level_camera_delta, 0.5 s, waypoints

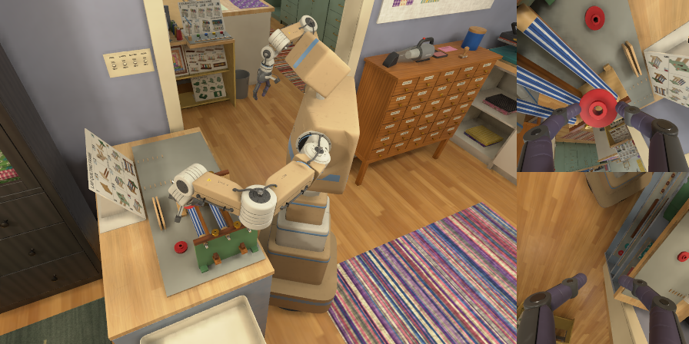R 33 800 1418, -16 99 3, -63 -8 -78, 42, tips 0 -30 146, 0 29 146. L -236 856 740, -16 82 55, -97 -24 8, 45, tips 0 25 145, 0 -37 146. Base. Camera 1116, 2 69 73, 100 -3 0

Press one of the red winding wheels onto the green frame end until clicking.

R500501503500500500501t500500500i500500500 L500500502500500500485t500474489i500542486 B486534534
